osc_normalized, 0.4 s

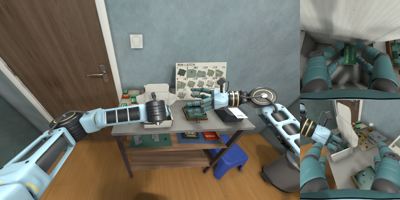R 536 -138 145, 30 89 -34, 95 -32 0, 112, tips 19 -66 131, 19 66 131, -19 66 131, -19 -66 131. L 540 8 40, 71 -6 -71, 20 -94 28, 24, tips 19 20 131, 19 -20 131, -19 -22 131, -19 21 131. Base. Camera 139 10 429, 79 10 -61, 13 -99 0

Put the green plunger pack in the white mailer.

[0.000, 0.000, 0.000, 0.000, 0.000, 0.000, -1.00, 0.000, 0.000, 0.000, 0.000, 0.000, 0.000, 0.000, 0.000, 0.000, 0.000, 0.000, 0.000, 0.001, -0.002, -0.005, 0.000, 0.000, 0.000, 0.52, 0.000, 0.020, 0.001, 0.000, -0.021, 0.000, 0.000, -0.014, -0.004, 0.000, 0.012, -0.003, 0.000, 0.000, 0.000]
